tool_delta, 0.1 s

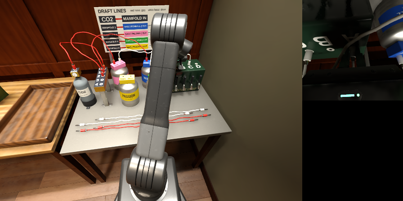R 167 480 861, -9 79 61, -99 0 -14, 15. Base. Head -2 45. Camera 697, 0 71 71, 100 0 0

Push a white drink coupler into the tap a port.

R499500499500500500511 B500500500
